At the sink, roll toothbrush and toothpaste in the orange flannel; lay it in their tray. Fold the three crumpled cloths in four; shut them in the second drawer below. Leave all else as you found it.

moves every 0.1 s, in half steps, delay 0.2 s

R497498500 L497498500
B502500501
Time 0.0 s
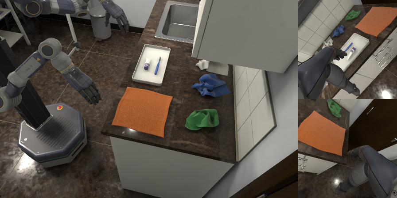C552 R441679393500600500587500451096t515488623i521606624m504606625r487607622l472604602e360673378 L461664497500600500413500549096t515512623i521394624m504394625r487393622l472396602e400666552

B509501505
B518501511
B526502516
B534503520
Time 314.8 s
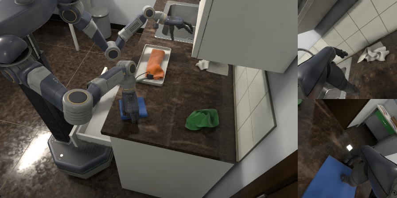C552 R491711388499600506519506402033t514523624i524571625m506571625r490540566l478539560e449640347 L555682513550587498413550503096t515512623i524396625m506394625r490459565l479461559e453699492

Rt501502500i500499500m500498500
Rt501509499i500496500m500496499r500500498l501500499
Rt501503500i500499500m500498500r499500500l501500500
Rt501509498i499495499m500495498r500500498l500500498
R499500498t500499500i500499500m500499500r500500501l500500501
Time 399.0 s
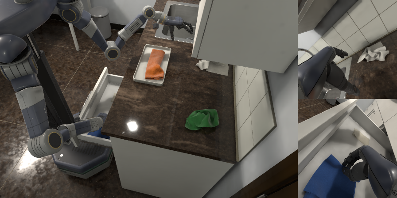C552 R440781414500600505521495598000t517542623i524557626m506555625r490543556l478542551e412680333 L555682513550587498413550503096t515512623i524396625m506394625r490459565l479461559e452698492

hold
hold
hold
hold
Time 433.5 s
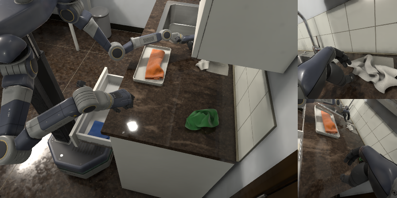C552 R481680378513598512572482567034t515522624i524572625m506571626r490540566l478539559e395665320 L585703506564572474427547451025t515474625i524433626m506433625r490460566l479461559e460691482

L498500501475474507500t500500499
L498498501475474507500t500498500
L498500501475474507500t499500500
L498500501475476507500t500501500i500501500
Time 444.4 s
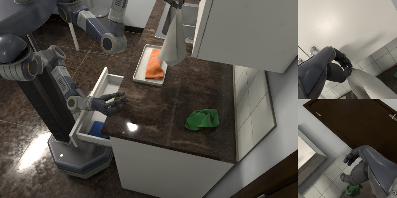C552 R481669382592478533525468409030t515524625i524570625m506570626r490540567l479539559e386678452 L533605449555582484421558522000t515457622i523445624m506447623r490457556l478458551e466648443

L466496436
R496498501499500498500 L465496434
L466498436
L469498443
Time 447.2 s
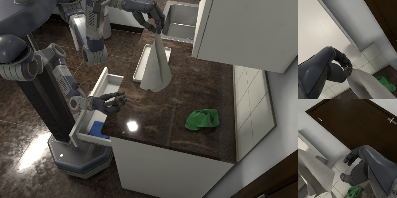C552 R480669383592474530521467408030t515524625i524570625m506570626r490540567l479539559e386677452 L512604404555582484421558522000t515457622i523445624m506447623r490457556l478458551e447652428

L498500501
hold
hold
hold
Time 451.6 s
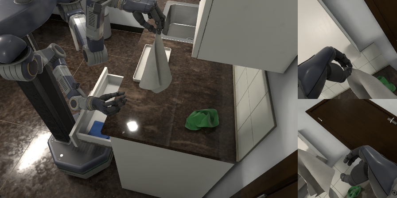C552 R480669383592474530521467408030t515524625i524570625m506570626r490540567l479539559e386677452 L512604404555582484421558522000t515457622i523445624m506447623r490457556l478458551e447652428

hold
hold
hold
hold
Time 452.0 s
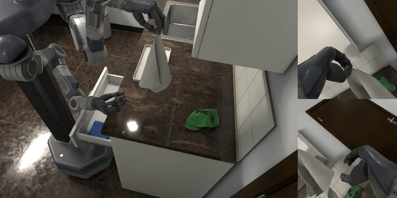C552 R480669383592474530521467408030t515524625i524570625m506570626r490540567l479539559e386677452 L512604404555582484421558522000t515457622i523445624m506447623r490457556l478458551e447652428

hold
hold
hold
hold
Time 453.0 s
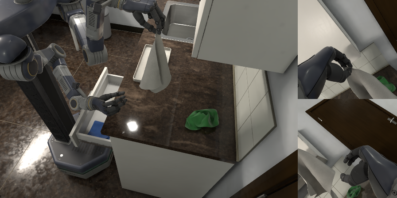C552 R480669383592474530521467408030t515524625i524570625m506570626r490540567l479539559e386677452 L512604404555582484421558522000t515457622i523445624m506447623r490457556l478458551e447652428

hold
hold
hold
hold
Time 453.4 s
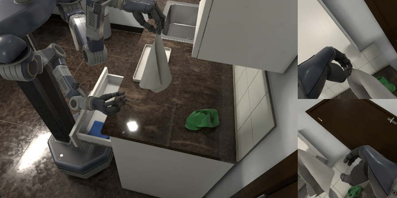C552 R480669383592474530521467408030t515524625i524570625m506570626r490540567l479539559e386677452 L512604404555582484421558522000t515457622i523445624m506447623r490457556l478458551e447652428

hold
R499498498500498500500 L496498501500504500500
R498500497503494500500 L496498501500508500500
R496500495503492500500 L495498504500512500500
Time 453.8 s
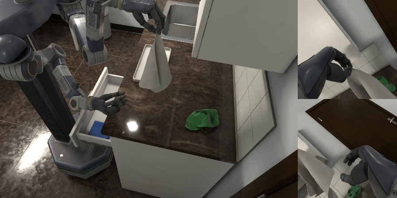C552 R480669383592474530521467408030t515524625i524570625m506570626r490540567l479539559e386677452 L512604404555582484421558523000t515457622i523445624m506447623r490457556l478458551e447652428

R497500492500492500500 L495498504500514500500e495496496
R497498492500490500500 L495498504500516500500
R497500492503488500500 L495500504500518500500
R498500491503486500500 L494500505500520500500
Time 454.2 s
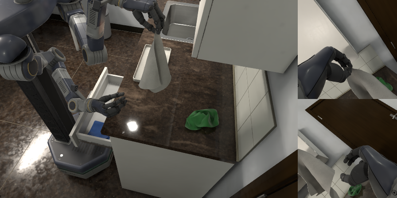C552 R480669381590474535526468409030t515524625i524570625m506570626r490540567l479539559e386681450 L512604404553582479424557530000t515457622i523445624m506447623r490457556l478458551e447652428

R497500490501486502500 L494498505500522500500
R497500490501486502500 L496498505499524498500
R497500490503484500500 L495498504500526500500
R498500491503484500500 L494500505500526500500
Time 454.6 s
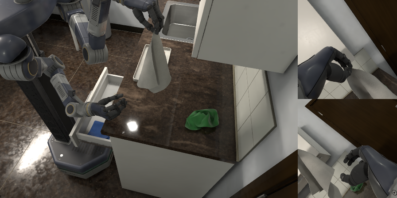C552 R480670379586474544536470412030t515524625i524570625m506570626r490540567l479539559e384688444 L511604405549582471430557542000t515457622i523446624m506447623r490457556l478458551e447651428

R497500492501484502500 L494498505500528500500
R497500492501482502500 L494498505500528500500
R497500490501482502500 L494498505498530501500
R498500491501484502500 L495500504498530501500
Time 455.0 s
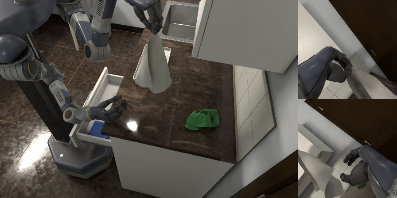C552 R479670377580474554547472417030t515524625i524570625m506570626r490540567l479539559e383695436 L510604405542582461440557556000t515457622i523446624m506447624r490457556l478458551e450649429

R498500494502484503500 L496498505500530500500
R498498494504482502500 L494498505500532500500
R498498494503484500500 L494500505500534500500
R499500496501484502500 L494500505500532500500
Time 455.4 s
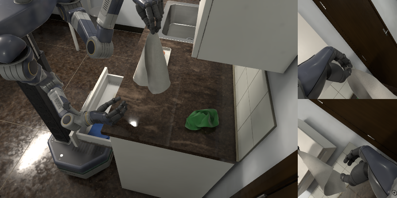C552 R479670376572474564559474423030t515524625i524570625m506570626r490540567l479539559e383701427 L509604405532582452454557568000t515457622i523446624m506447624r490457556l478458551e453645431

R499500498501484502500 L495498506500532500500
R500498500501484502500 L495498504500534500500
R501498502501484502500 L495498504500532500500
R502498503501484502500 L494498505498532501500e513476510
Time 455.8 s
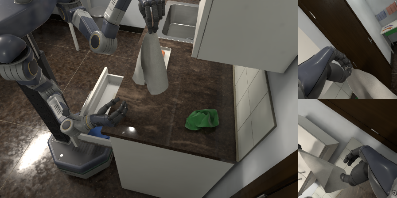C552 R479670375564474572568476431030t515524625i524570625m506570626r490540567l479539559e383706418 L507604405519582446473557577000t515457622i523446624m506447624r490457556l478458551e457641433

R504498502500484503500 L494498505498532501500
R504498502500482503500 L494498502499532498500
R505498504501482502500 L495498504499530498500e533500533
R508498504501482502500 L495500504500530500500e542512546
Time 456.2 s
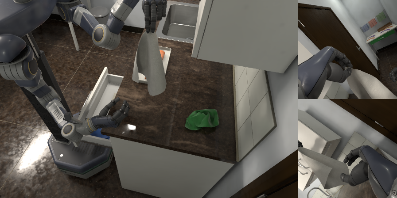C552 R480670375556474579576477439030t515524625i524570625m506570626r490540567l479539559e383708409 L506604406506582443490558581000t515457622i523446624m506447624r490457556l478458551e460635436

R509498506501482502500 L498502504501530502500e542508548
R509498506501482502500 L495498504500528500500e536498543
R506498505501482502500 L494498502500526500500e526498538
R506498505501482502500 L494500502498526501500e524492535
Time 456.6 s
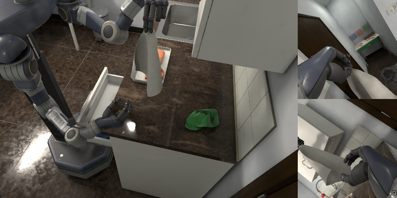C552 R482670376543474586585479451030t515524625i524570625m506570626r490540567l479539559e383711397 L505604406491582443512557581000t514457622i523446624m506447624r490457556l478458551e468635445

R509496506500482503500 L495498504498524501500e521490534
R509498506500484503500 L497498502500522500500
R509498506501484502500 L496498501500520500500e516482528
R508498507501486502500 L494498502499520498500
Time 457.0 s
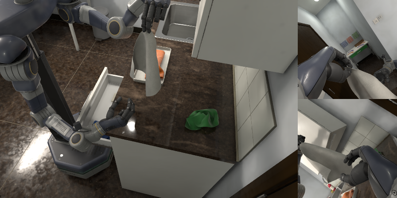C552 R483669377531475592591481464030t515524625i524570625m506570626r490540567l479539559e383712385 L504604406481582446527557577000t514457622i523446624m506446624r490457556l478458551e473634452

R506498505501488502500 L495500504499518498500e509486526
R505498506501490502500 L494500502498514501500
R505496506501490502500 L497498502498512501500
R504498505501492502500 L497498502500510500500e508480517
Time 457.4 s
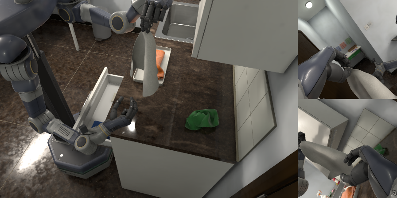C552 R485669378522474594595483473030t515524625i524570625m506570626r490540567l479539559e385711376 L503605406473582449538557573000t514457622i523446624m506446624r490457556l478458551e476630458

R502498503498494501500 L495500504500508500500e508488517
Le504496509
hold
R497500502
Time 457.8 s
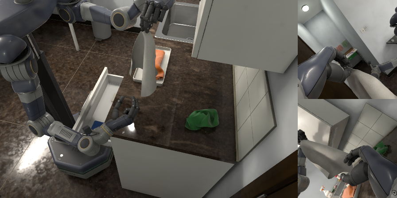C552 R486669379517474595596484479030t515524625i524570625m506570626r490540567l479539559e386710371 L503604406469582451543558569000t514456622i523446624m506446624r490457556l478458551e477627461

hold
hold
hold
L497498502
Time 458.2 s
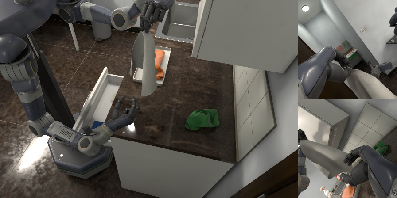C552 R486669379517474595596484479030t515524625i524570625m506570626r490540567l479539559e386710371 L503604406469582451543558569000t514456622i523446624m506446624r490457556l478458551e477627461

hold
hold
hold
hold
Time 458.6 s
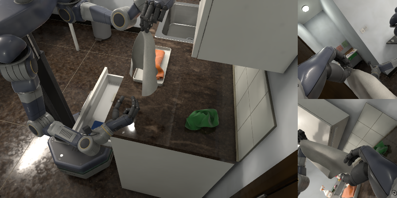C552 R486669379517474595596484479030t515524625i524570625m506570626r490540567l479539559e386710371 L503604406469582451543558569000t514456622i523446624m506446624r490457556l478458551e477627461

hold
hold
hold
hold
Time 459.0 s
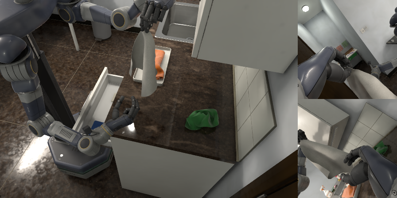C552 R486669379517474595596484479030t515524625i524570625m506570626r490540567l479539559e386710371 L503604406469582451543558569000t514456622i523446624m506446624r490457556l478458551e477627461

hold
hold
hold
hold
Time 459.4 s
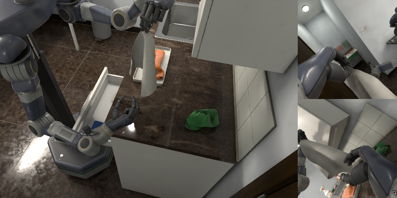C552 R486669379517474595596484479030t515524625i524570625m506570626r490540567l479539559e386710371 L503604406469582451543558569000t514456622i523446624m506446624r490457556l478458551e477627461

hold
hold
hold
hold
hold
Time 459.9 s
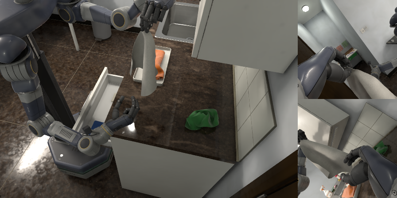C552 R486669379517474595596484479030t515524625i524570625m506570626r490540567l479539559e386710371 L503604406469582451543558569000t514456622i523446624m506446624r490457556l478458551e477627461

hold
hold
hold
hold
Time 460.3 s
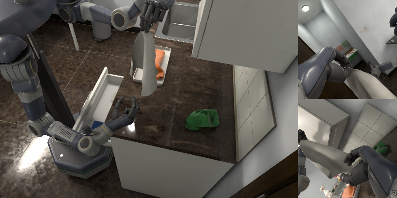C552 R486669379517474595596484479030t515524625i524570625m506570626r490540567l479539559e386710371 L503604406469582451543558569000t514456622i523446624m506446624r490457556l478458551e477627461

hold
hold
hold
hold
hold
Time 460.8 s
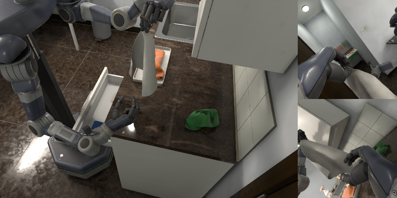C552 R486669379517474595596484479030t515524625i524570625m506570626r490540567l479539559e386710371 L503604406469582451543558569000t514456622i523446624m506446624r490457556l478458551e477627461

hold
hold
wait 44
R500496507504494502500
R503496513508488504500
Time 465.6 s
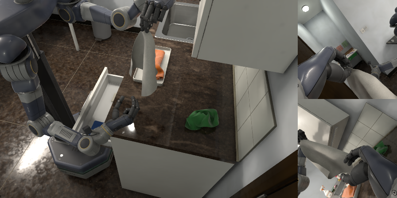C552 R486669379517474595596484479030t515524625i524570625m506570626r490540567l479539559e386710371 L503604406469582451543558569000t514456622i523446624m506446624r490457556l478458551e477627461

R503494518512484506500
R504494522513482507500
R504492525514480509500
R503490528514478509500
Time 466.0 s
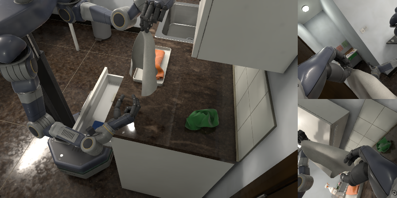C552 R487668381510469595598487485030t515524625i524570625m506570626r490540567l479539559e388709369 L503604406469582451543558569000t514456622i523446624m506446624r490457556l478458551e477627461

R505490529514478509500
R506490531514480509500e516492478
R505490529513482507500
R505490529510484507500
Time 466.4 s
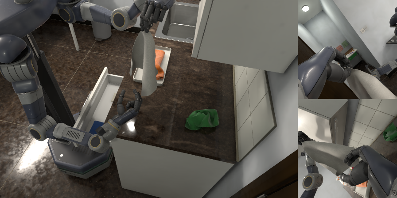C552 R488666387497459591600495501030t515524625i524570625m506570626r490540567l479539559e391708365 L503604406469582451543558569000t514456622i523446624m506446624r490457556l478458551e477627461

R503490528508488504500
R502488526505492504500
R501488524
R498486524500500500500
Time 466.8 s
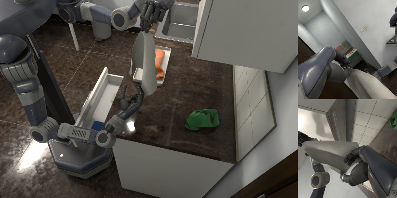C552 R489664392489451586599499513030t515524625i524570625m506570626r490540567l479539559e394707363 L503604406469582451543558569000t514456622i523446624m506446624r490457556l478458551e477627461

R495486524
R495486524
R495486524
R493486523
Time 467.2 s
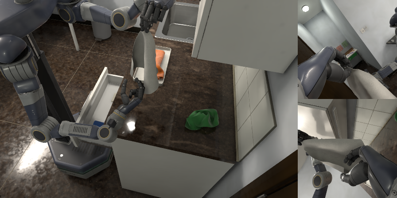C552 R489661397488450586599500514030t515524625i524570625m506570626r490540567l479539559e394707364 L503604406469582451543558569000t514456622i523446624m506446624r490457556l478458551e477627461

R493488520
R495488519
R495490516
R494492512
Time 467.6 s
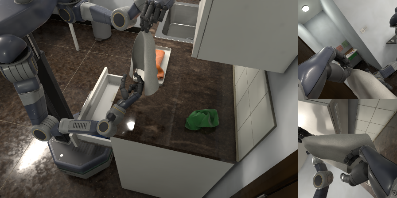C552 R488658402488450586599500514030t515524625i524570625m506570626r490540567l479539559e394708365 L503604406469582451543558569000t514456622i523446624m506446624r490457556l478458551e477627461

hold
hold
hold
hold
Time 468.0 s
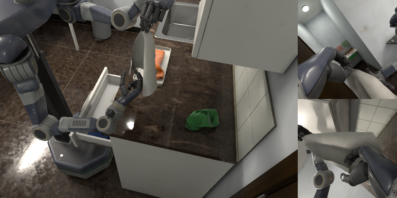C552 R488657404488450586599500514030t515524625i524570625m506570626r490540567l479539559e393708366 L503604406469582451543558569000t514456622i523446624m506446624r490457556l478458551e477627461

hold
hold
hold
hold
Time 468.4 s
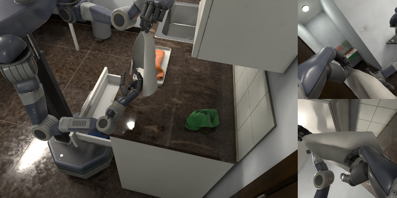C552 R488657404488450586599500514030t515524625i524570625m506570626r490540567l479539559e393708366 L503604406469582451543558569000t514456622i523446624m506446624r490457556l478458551e477627461

hold
hold
hold
hold
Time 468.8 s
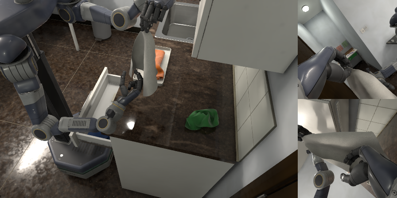C552 R488657404488450586599500514030t515524625i524570625m506570626r490540567l479539559e393708366 L503604406469582451543558569000t514456622i523446624m506446624r490457556l478458551e477627461

hold
hold
hold
hold
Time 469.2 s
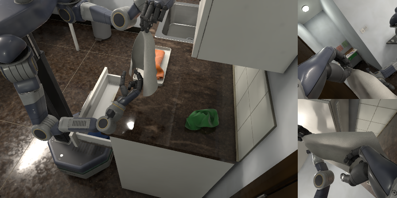C552 R488657404488450586599500514030t515524625i524570625m506570626r490540567l479539559e393708366 L503604406469582451543558569000t514456622i523446624m506446624r490457556l478458551e477627461

hold
hold
hold
hold
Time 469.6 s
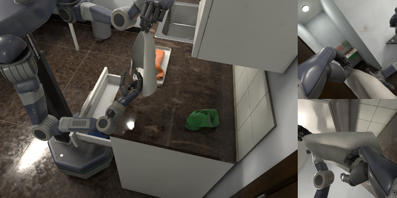C552 R488657404488450586599500514030t515524625i524570625m506570626r490540567l479539559e393708366 L503604406469582451543558569000t514456622i523446624m506446624r490457556l478458551e477627461

hold
hold
hold
hold
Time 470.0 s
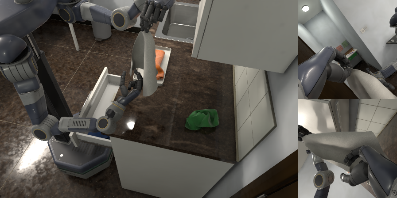C552 R488657404488450586599500514030t515524625i524570625m506570626r490540567l479539559e393708366 L503604406469582451543558569000t514456622i523446624m506446624r490457556l478458551e477627461

hold
hold
hold
hold
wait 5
